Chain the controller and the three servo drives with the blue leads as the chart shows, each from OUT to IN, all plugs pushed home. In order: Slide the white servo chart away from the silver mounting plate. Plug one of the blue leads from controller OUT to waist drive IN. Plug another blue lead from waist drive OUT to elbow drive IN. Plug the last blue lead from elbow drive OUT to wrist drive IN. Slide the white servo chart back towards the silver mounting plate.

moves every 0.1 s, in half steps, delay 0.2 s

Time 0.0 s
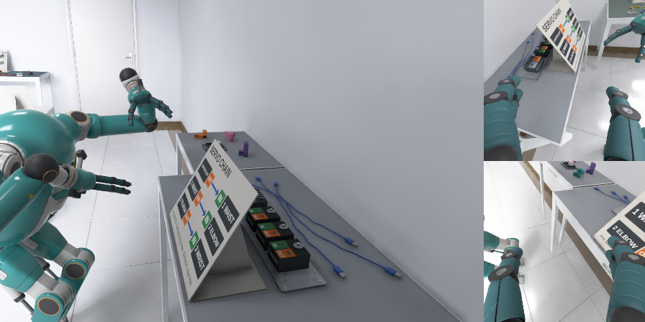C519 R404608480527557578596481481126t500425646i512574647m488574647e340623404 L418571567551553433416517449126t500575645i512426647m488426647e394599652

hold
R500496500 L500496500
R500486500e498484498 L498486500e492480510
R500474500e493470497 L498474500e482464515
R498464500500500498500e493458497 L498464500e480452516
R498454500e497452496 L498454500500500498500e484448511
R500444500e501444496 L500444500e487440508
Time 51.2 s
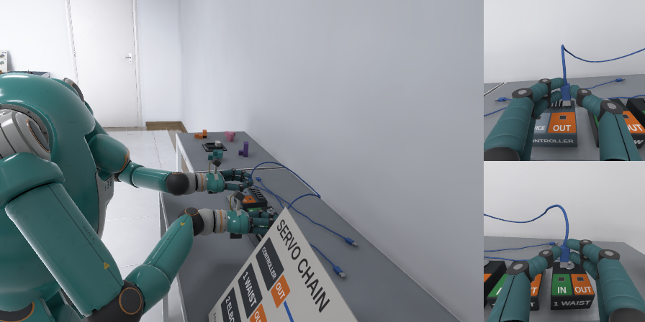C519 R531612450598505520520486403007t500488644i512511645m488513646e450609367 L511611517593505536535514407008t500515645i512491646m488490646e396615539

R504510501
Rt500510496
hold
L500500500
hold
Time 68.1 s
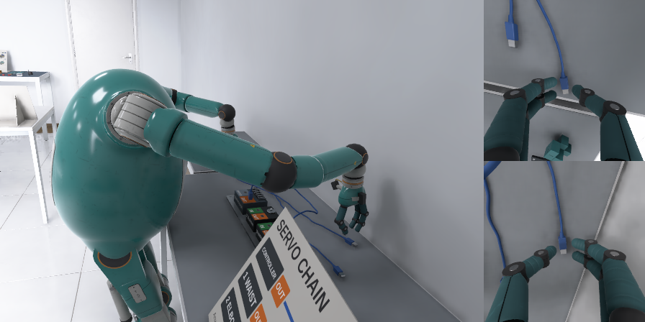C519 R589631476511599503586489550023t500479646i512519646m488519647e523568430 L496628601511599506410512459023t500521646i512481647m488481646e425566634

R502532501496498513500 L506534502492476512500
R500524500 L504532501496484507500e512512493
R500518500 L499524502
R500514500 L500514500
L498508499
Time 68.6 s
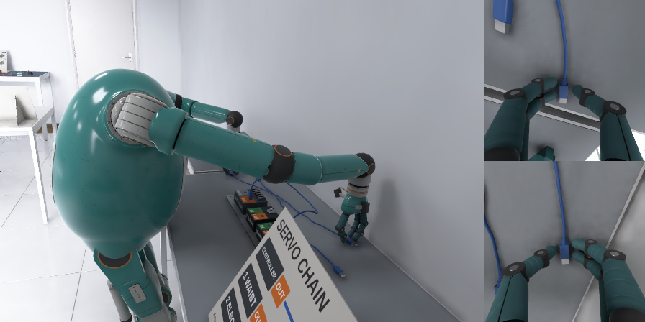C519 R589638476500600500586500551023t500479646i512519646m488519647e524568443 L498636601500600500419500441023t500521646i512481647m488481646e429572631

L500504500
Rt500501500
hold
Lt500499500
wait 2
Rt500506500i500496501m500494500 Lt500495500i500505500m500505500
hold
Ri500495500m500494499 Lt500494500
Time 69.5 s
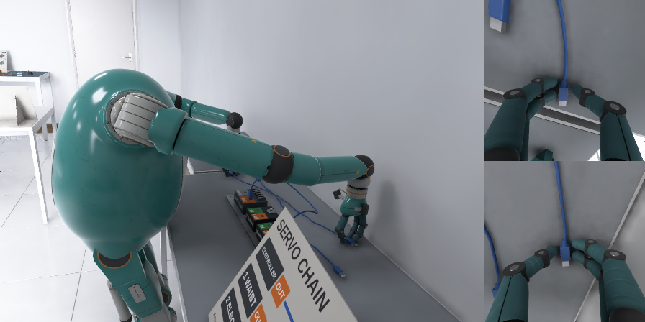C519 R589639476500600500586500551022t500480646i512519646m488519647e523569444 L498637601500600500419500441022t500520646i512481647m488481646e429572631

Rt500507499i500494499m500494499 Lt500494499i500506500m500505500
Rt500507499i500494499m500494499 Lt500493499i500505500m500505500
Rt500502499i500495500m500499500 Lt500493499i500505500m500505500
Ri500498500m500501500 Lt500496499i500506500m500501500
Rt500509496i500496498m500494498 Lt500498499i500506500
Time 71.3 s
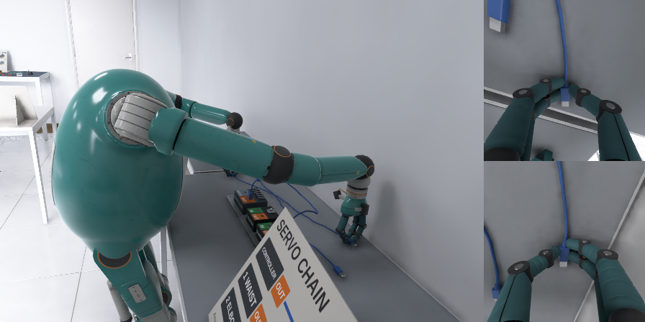C519 R589639476500600500586500551007t500487645i512510646m488512647e523569443 L498637601500600500419500441007t500515645i512492646m488489646e429572631

R500472500 L513462498
R499464502 L532456499501504496500
R499458504501502496500 L553456497504506493500
R501448511505506491500 L577460493505508491500
R500444515505510489500e504482459 L596466493505510489500
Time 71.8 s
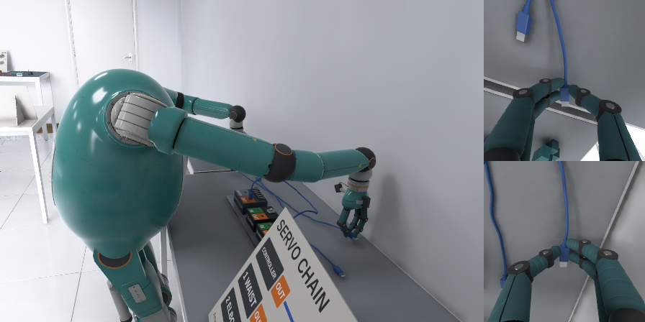C519 R590632477501600500586499551007t500487645i512510646m488512647e524567441 L502629601502600501418502443007t500514645i512492646m488489647e432569631

R498438520508512486500e501480461 L605468491507512490500
R497436524509514482500 L607468490508514488500
R492432527509514482500 L603462484506514485500
R483440528509512484500 L592462477506512485500
R475442528506510485500 L579450465508514486500
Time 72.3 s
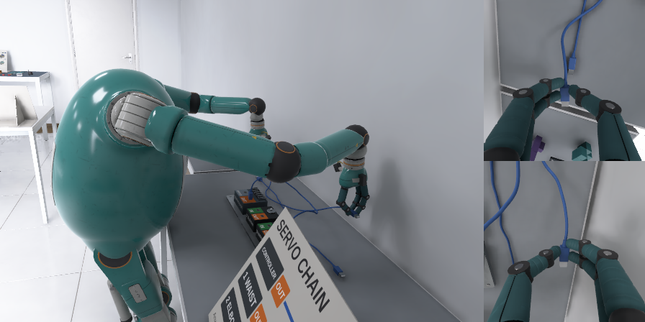C519 R590616482515599506589484542007t500487645i512510646m488512647e524562431 L529619599512599505413513452007t500514645i512492646m488489647e450568624

R466444530506510487500 L565440450509514484500
R462446531506510487500 L550434435509514484500
R460448530505508489500 L540430428507516483500
R465454527505508491500 L532434432506514485500
R470460525505506491500 L527442443506512487500
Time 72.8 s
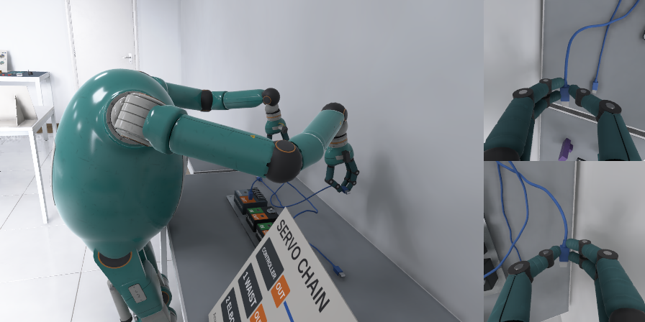C519 R582600490530595509590469532007t500487645i512510646m488512647e524560425 L547604586526596509411528465007t500514645i512492646m488489647e465563615

R478472517504504493500 L520460460505508491500e522476483
R486480511 L514474475502506494500
R494490507500502500500 L506488487
R497498503
R500502500500500500500
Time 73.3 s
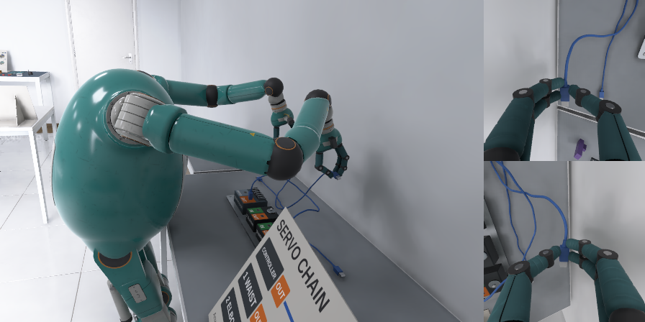C519 R576592495536593511589463527007t500487645i512510646m488512647e524558424 L553592574536593510411537474007t500514645i512492646m488489647e472557609

hold
hold
R501486496501500498500 L497486510501500496500
R503466490501500496500 L494466519502500494500
R503436482503500490500e500466479 L490438535502500492500
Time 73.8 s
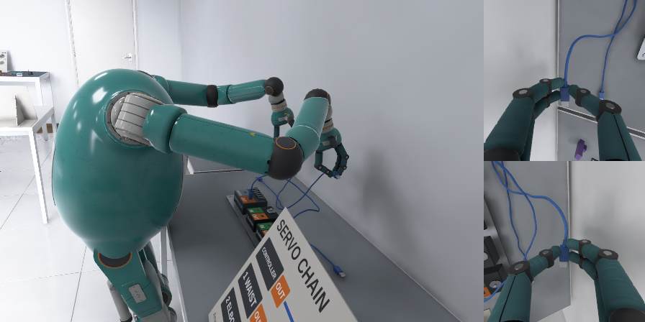C519 R576592495536593510589463526007t500487645i512510646m488512647e524558424 L553592574536593510411537474007t500514645i512492646m488489647e473557609

R505416474503500488500 L487418546503500488500
R507406471504500487500 L483406551504500487500
R506410473505500489500 L483408549503500488500
R504430478505500491500 L489430538502500492500
R504454487502500494500 L493454525504500495500
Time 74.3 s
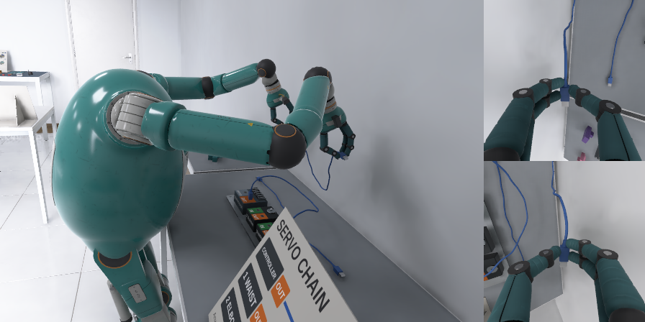C519 R578572489545589513585454525007t500487645i512510646m488512647e524550419 L550572585545588513415547475007t500514645i512492646m488489647e467550616

R502478494 L497478512
L499492504501500498500
hold
R501500498501500498500
hold
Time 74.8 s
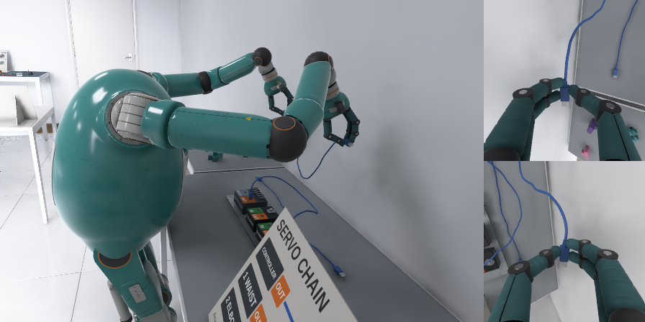C519 R578563487547587515583450524007t500487645i512510646m488512647e523545417 L548563590548586514417550476007t500514645i512492646m488489647e464545619

R500502500
hold
hold
hold
R500502500
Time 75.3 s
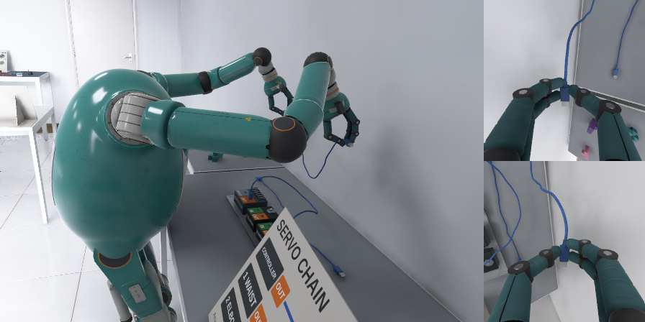C519 R578563487548586515583450524007t500487645i512510646m488512647e523545417 L548563590548586514417550476007t500514645i512492646m488489647e464545619

hold
hold
hold
hold
hold
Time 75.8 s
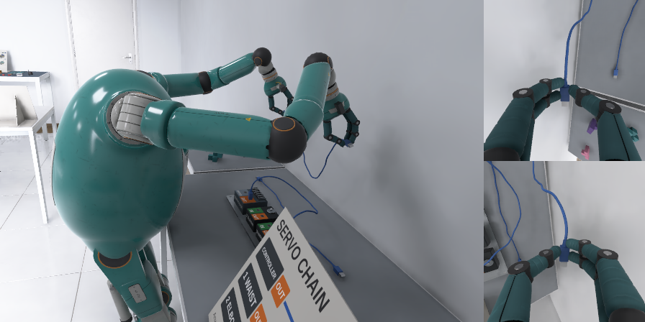C519 R579564487548586515583450524007t500487645i512510646m488512647e523545417 L548563590548586514417550476007t500514645i512492646m488489647e464545619

hold
hold
hold
hold
hold
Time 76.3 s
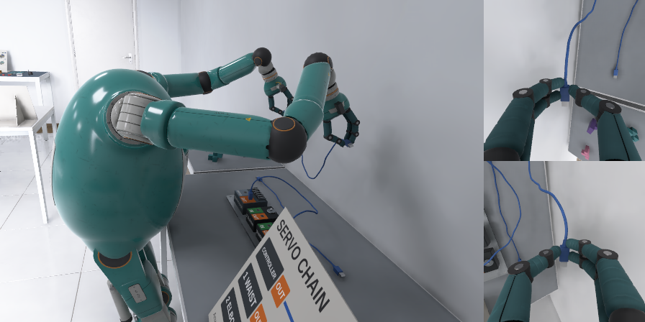C519 R579564487548586515583450524007t500487645i512510646m488512647e523545417 L548563590548586514417550476007t500514645i512492646m488489647e464545619

hold
B498499500
B493495500
B484489500
B473482499
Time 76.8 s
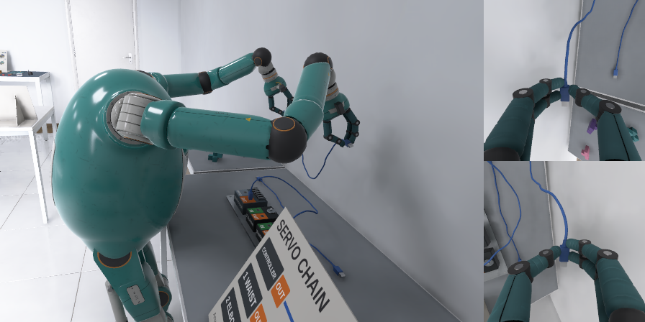C519 R578564486548586515583450524007t500487645i512510646m488512647e523545416 L548564590548586514417550476007t500514645i512492646m488489647e464545619

B464476499
B457471499
B453468499
R500500500 B450466498
B448465498
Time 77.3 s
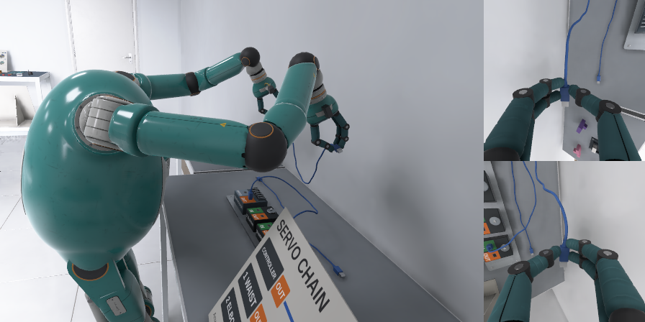C519 R565564470548586515583450524007t500487645i512510646m488512647e511545402 L535563573548586514417550476007t500514645i512492646m488489647e452545605

B449466499
B452468499
B457471499
B464475499
B472481499
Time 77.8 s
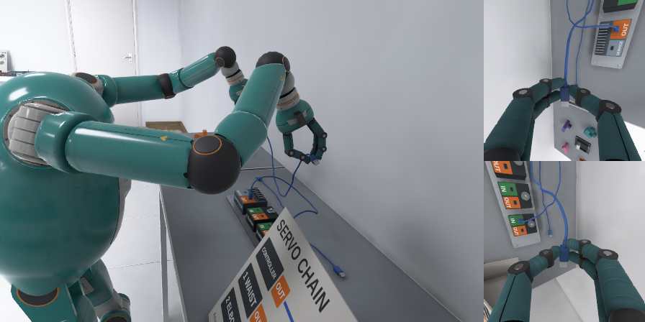C519 R543563444549586514583449524007t500487645i512510646m488512647e490545377 L514563547549586514417551477007t500514645i512492646m488489647e432545579

B481487499
B491494500
hold
hold
hold
